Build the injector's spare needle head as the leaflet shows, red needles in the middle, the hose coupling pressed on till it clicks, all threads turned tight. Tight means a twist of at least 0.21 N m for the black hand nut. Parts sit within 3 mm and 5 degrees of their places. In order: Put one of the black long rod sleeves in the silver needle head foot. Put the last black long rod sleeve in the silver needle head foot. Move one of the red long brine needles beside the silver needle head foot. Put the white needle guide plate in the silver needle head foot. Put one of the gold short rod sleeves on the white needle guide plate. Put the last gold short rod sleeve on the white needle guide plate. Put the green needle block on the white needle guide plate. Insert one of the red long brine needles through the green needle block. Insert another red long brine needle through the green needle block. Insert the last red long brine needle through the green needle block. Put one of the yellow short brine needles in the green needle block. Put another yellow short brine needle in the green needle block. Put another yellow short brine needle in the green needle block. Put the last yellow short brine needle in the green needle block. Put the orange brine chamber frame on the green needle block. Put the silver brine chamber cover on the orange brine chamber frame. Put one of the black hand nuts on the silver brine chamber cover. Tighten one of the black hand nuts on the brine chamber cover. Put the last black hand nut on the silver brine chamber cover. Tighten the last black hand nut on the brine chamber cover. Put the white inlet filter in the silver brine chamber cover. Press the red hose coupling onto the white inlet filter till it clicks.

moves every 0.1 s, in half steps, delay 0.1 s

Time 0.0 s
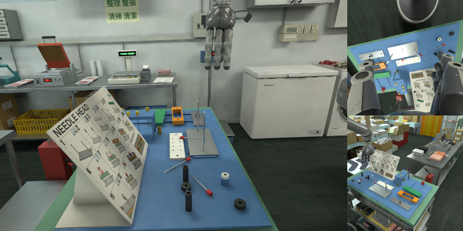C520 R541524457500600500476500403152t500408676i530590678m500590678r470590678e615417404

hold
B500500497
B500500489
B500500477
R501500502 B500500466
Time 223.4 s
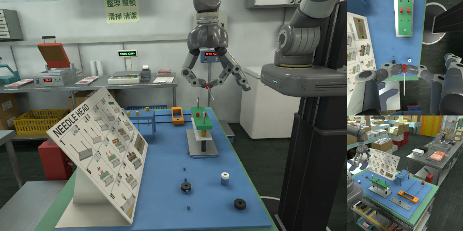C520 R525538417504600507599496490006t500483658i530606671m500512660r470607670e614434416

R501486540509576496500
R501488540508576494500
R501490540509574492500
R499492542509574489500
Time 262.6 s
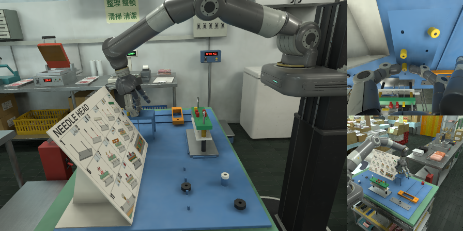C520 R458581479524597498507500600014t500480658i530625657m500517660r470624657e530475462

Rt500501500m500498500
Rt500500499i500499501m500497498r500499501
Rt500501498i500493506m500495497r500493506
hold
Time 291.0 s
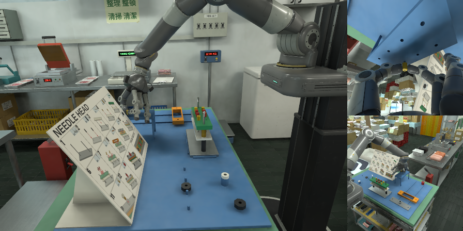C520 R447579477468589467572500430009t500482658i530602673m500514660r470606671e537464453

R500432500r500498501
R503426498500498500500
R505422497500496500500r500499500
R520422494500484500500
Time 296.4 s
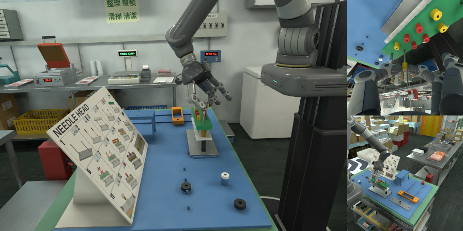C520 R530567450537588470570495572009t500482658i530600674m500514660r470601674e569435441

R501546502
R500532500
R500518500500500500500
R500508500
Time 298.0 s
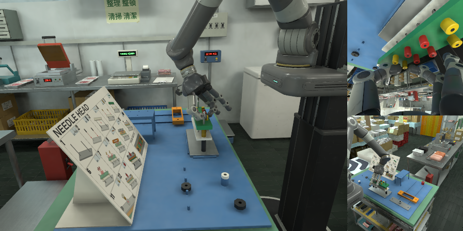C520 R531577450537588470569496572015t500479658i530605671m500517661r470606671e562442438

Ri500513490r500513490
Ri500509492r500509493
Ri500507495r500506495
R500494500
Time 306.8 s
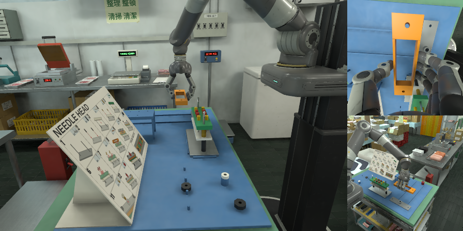C520 R507572527499600500600501503053t500461675i530537678m500536678r470536678e548448455

R538424424
R542446412
R546470404
R549486400e589464464
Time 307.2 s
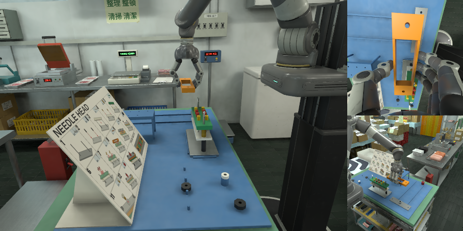C520 R515555511499600500600501503053t500461675i530537678m500536678r470536678e568434444

R547498401e590460488
R546504404e582468489
R546506404499502498500e575480479
R547510401e572490471
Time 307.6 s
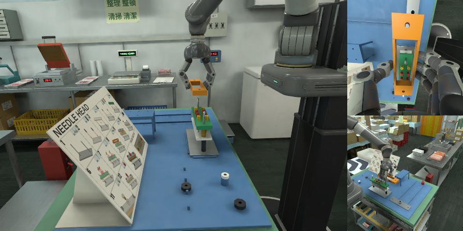C520 R525554489499600500600501503053t500461675i530537678m500536678r470536678e587426439

R546514407e566496473
R540516423
R529514442
R518508462
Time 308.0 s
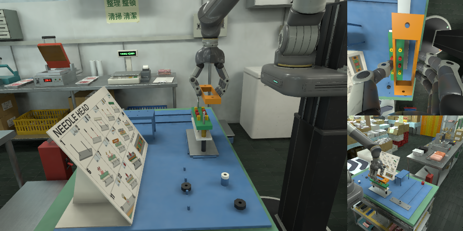C520 R535557469499600501600501502053t500461675i530537678m500536678r470536678e602425433

R510504479
R503500491
hold
hold
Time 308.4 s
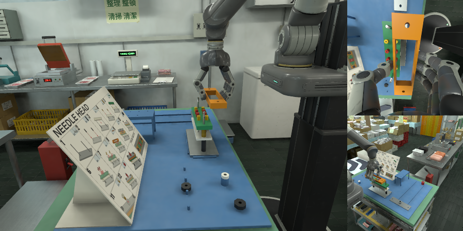C520 R538558463500600500600500502053t500461675i530537678m500536678r470536678e605425431

hold
hold
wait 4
R493500500
R483502499
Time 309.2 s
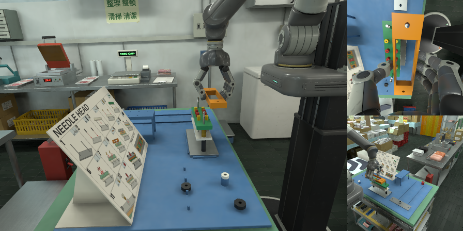C520 R537558463500600500600500502053t500461675i530537678m500536678r470536678e605425431

R468504500
R457504500499500498500
R456506498
R461506500
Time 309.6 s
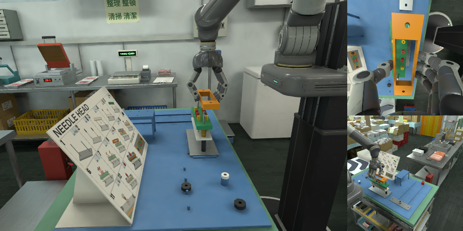C520 R530559463501600500600499502053t500461675i530537678m500536678r470536678e599427429

R478506500500500500500
R490504499
hold
hold
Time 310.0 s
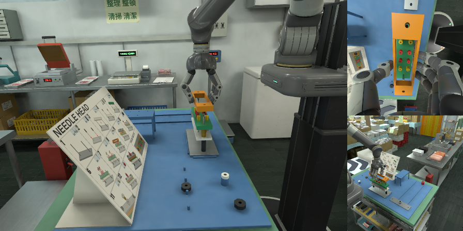C520 R525561463501600500600499502053t500461675i530537678m500536678r470536678e593430428

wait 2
R501500502
R501502502
R500506500
R500508500
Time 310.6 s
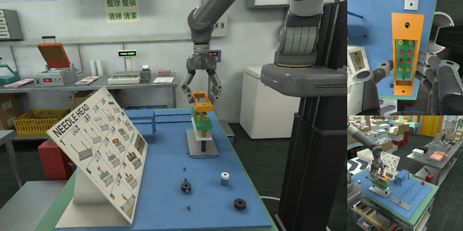C520 R525561463501600500600499502053t500461675i530537678m500536678r470536678e593430428

R500508500
R500506500
R500504500
R500504500
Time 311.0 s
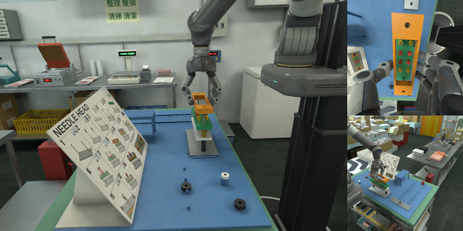C520 R525563463501600500600499502053t500461675i530537678m500536678r470536678e591431427

hold
hold
hold
R500508500
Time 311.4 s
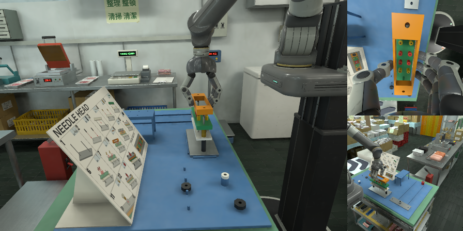C520 R525564463501600500600499502053t500461675i530537678m500536678r470536678e591431427

R500522500
R500536500
R500542500
R500534500
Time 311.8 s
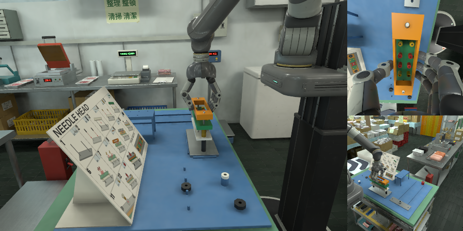C520 R525570463501600500600499502053t500461675i530537678m500536678r470536678e588433426

R501520502
R501508502
hold
hold
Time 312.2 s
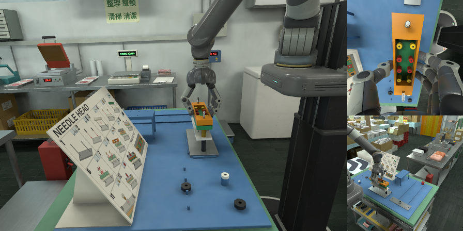C520 R525574463501600500600499502053t500461675i530537678m500536678r470536678e584435425

hold
R500500500t500510498i500495499m500494499r500494499
Rt500501500i500499500m500499500r500499500
Rt500498500i500502500m500502500r500502500
Rt500498500i500503500m500503500r500503500
R500498500t500497500i500504500m500504500r500504500
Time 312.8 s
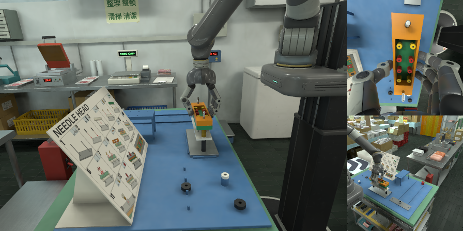C520 R525574463501600500600499502056t500458676i530538678m500538678r470538678e584435425

Rt500497500i500504500m500504500r500504500
hold
Rm500502500r500502500
hold
Rm500501500r500501500
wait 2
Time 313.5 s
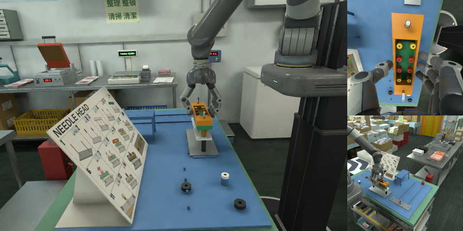C520 R525574463501600500600499502064t500456676i530542678m500542678r470542678e584435425

R500496500
R500488500
R500476500
R500466500
R501468502
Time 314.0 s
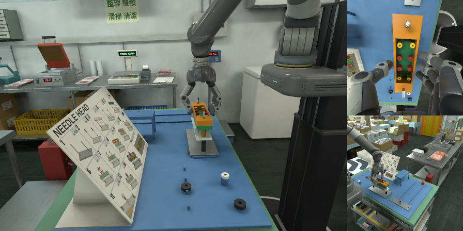C520 R525571463501600500600499502064t500456676i530542678m500543678r470543678e586434426

R500476500
R500486500
hold
hold
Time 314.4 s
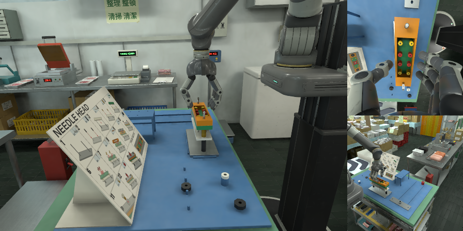C520 R525566463501600499600499502064t500456676i530542678m500543678r470543678e590431427

hold
Rt500497501i500505501m500503501r500505501
Rt500487504i500522502m500514503r500519502
Rt500468504i500547499m500529503r500554495
Rt500457500i500565486m500535501r500560489
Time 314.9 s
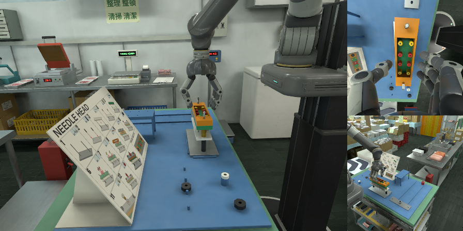C520 R525566463501600500600499502072t500452677i530550679m500547680r470549679e590431427

Rt500465497i500556479m500533497r500556478
Ri500528485r500528485
Rt500492497i500515488r500514490
Ri500508493r500507494
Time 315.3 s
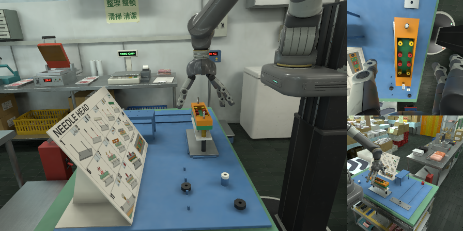C520 R525566463501600500600499502152t500410677i530617664m500587679r470616663e590431427

Rr500506495
R499500510500502500500t500507499m500492499r500504497
R501500526t500511499m500489499
R503500555500504500500t500510499m500490499
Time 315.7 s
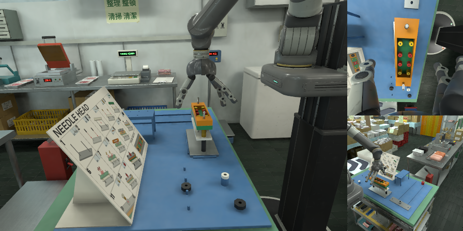C520 R525566464501600500600499502152t500410677i530624657m500587679r470624657e589431427

R506500588500508500500t500509499m500489499
R505500612500512500500t500508500m500488500
R505500622501512502500t500507500m500488500
R506502624501512502500t500507500m500487500
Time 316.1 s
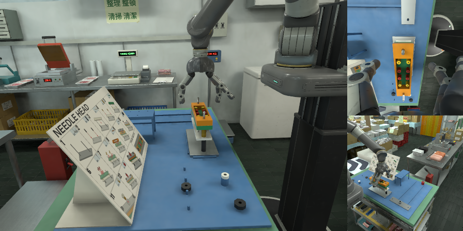C520 R526566481501600499600499496125t500423676i530624657m500571678r470625657e582431434

R509504621500512500500t500507500m500488500
R507516615502512499500t500507500m500488500
R506534609503512501500t500508499m500487500
R505550598503512501500t500509499m500488500e420542553
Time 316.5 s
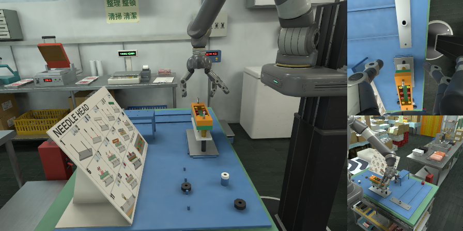C520 R528568508501600499599499487103t500431676i530624657m500556678r470625657e567433446

R503566587503512501500t500510500m500488500e418552557
R503570573501510502500t500510500m500488500e428552558
R503564555501508502500t500510500m500488500e445546551
R504550538501506502500t500510500m500488500
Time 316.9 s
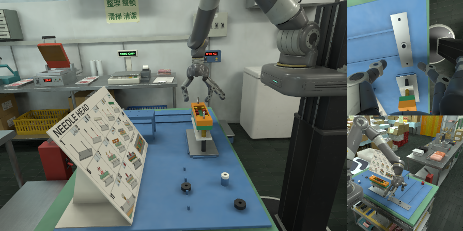C520 R529581527501600499598499479077t500441676i530624657m500542678r470625657e550444460

R503532522t500511500m500495500
R501516512501502502500t500512500m500495500
Rt500512500m500496500
Rt500512500
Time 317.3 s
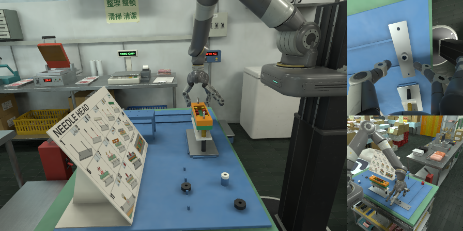C520 R529589534500600499597500476055t500453676i530624657m500532678r470625657e544450466

R499500498t500512500
Rt500502499m500496499
Rt500506498i500496503m500487496r500495504
Rt500502500i500501500m500499500r500500501
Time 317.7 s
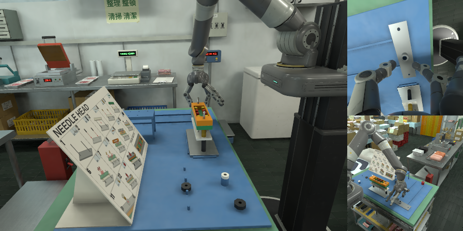C520 R529589534500600500597500475039t500465676i530624657m500528678r470625657e544450466

Rt500508499i500498502m500493498r500498502
Rt500501501i500502499m500507502r500503498
Rt500501500i500500501m500501500r500501499
Rt500500501i500501499m500507502r500501499
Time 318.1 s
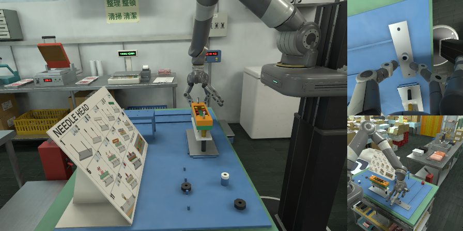C520 R529589534500600500597500476029t500470675i530623658m500521676r470623658e544450466

R500506500
R500516500i500501499
R500530500502500499500i500504496
R502544499i500504496
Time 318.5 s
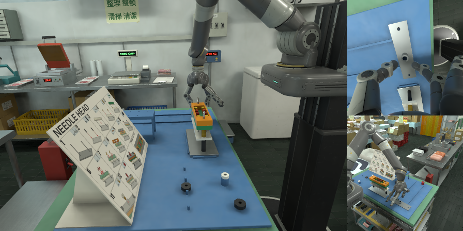C520 R529591533500600500597500476035t500469676i530622660m500528678r470624657e543450467

R501548497
R500542500i500504496
R500530500i500503497
R502520499
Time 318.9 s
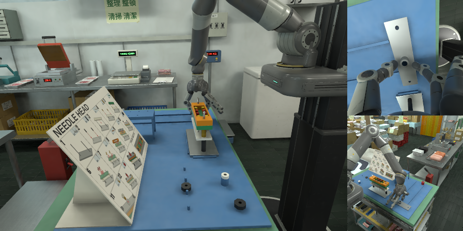C520 R529601533500600500597500476035t500469676i530622660m500528678r470624657e538457469

R500510500
hold
R500500500i500503497
hold
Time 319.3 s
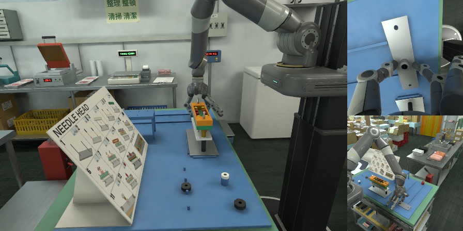C520 R529603533500600500597500475035t500469676i530620661m500528678r470624657e537458470

hold
Rt500505500i500504496m500495500
hold
Rt500501500m500495500
Rt500499500m500495500
Rm500495500
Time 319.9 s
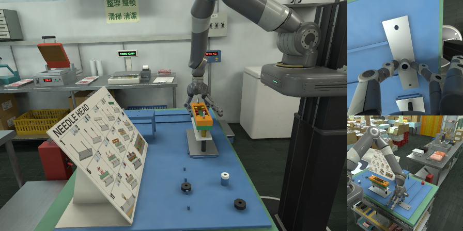C520 R529603533500600501597500476029t500471676i530620661m500524678r470624657e537458470

Rm500495500
Rm500495500
Rt500504499m500496499
Rt500508498i500502498m500492497r500495504
Rt500509497i500499500m500491496r500493506
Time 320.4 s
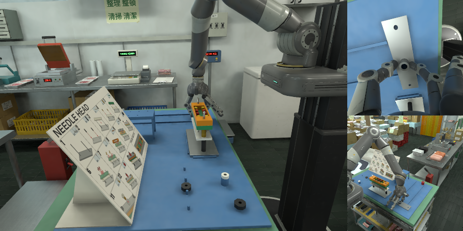C520 R529603533500600500597500476026t500469676i530620661m500519678r470624657e537458470

Rt500507498i500499501r500492506
Rt500505499i500499500m500490497r500492506
Rt500506499i500500499m500489496r500492506
Ri500499501m500488496r500493505
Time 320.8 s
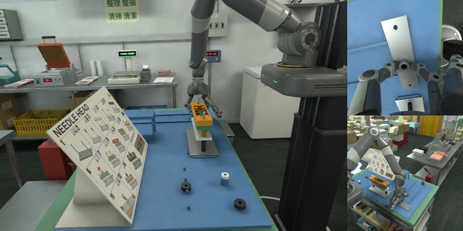C520 R529604533500600500597500475020t500474675i530616665m500518678r470615664e537458470

Rt500507498i500492505m500486495r500493505
Rt500508497m500485494r500494503
Rt500509497i500497502m500483494r500495503
Rt500510497m500482493r500495502
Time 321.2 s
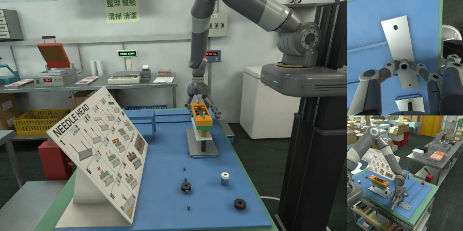C520 R529603533500600500597500475020t500475675i530607671m500518678r470607670e537458470

Ri500506496m500481493r500495503
Rt500511497m500480492r500494503
Rt500512496i500502499r500495503
hold
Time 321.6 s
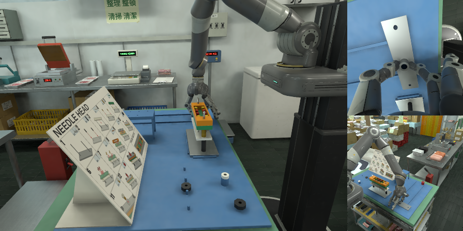C520 R529603533500600500597500475019t500475675i530607671m500517678r470601673e537458470

R500498500i500501499r500496502
R500494500
R499476498i500499501m500480491
R501450497i500496502
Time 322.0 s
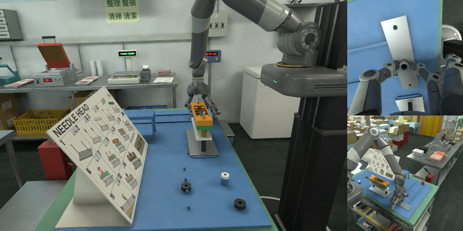C520 R529603533500600500597500475019t500475675i530608670m500517678r470596676e537458470

R500420493
R503392486
R502376482i500496502r500499500e569430449
R504370481i500495502e576432449
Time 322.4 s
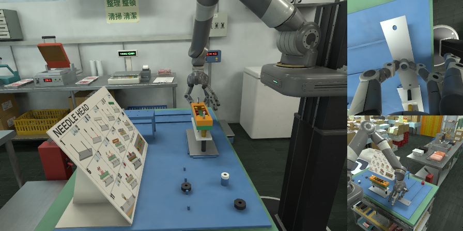C520 R529587532500600501597500475019t500475675i530604672m500517678r470595676e546447464

R504376473e581438453
R506388462i500495502
R508414447i500495502e587450461
R508442430e582460464
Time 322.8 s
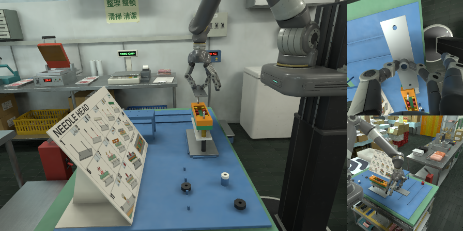C520 R530560526499600501597501475019t500475675i530598674m500517678r470594676e565433453

R509462420e574474460
R510480411
R512492403
R513498397
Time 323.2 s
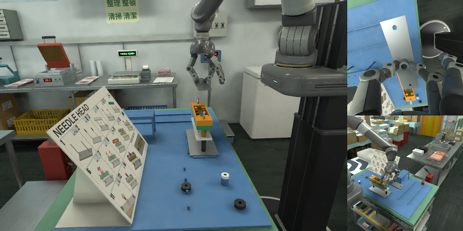C520 R532551509500600501597501475019t500475675i530595676m500517678r470594676e582426444

R513500397
R512500396
R513504393
R514510395
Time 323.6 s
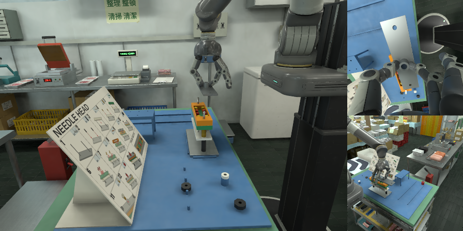C520 R535551486500600501597500475019t500475675i530595676m500517678r470594676e597426432

R511514413
R509516434497498499500
R504516459
R502512477
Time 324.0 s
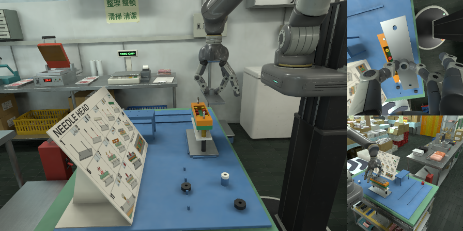C520 R537554466500600501597500476019t500475675i530595676m500517678r470594676e607428424

R501506490
hold
R500498500
hold
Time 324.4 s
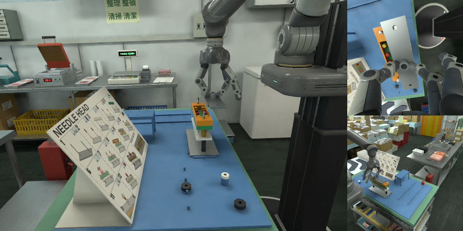C520 R538556463500600500597500476019t500475675i530595676m500517678r470594676e607429424

hold
hold
hold
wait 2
R493500500
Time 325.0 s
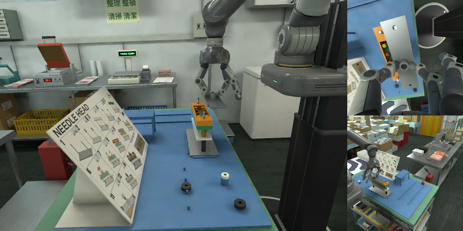C520 R538556463500600500597500476019t500475675i530595676m500517678r470594676e607429424

R483500499
R468500500502502499500
R457502500
R457504500500504500500
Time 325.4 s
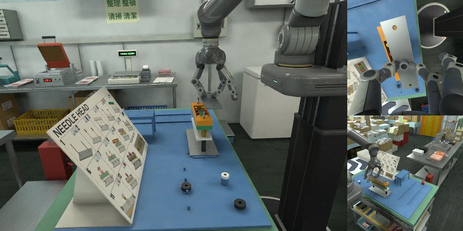C520 R533556463501600501597499475019t500475675i530595676m500517678r470594676e604430423

R464506500
R478504500
R491502501501500502500
hold
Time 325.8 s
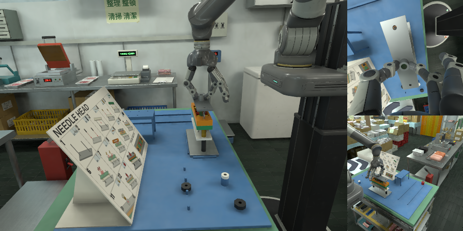C520 R526558463501600501597499474019t500475675i530595676m500517678r470594676e596433422

R502500499
hold
R500498500
hold
hold
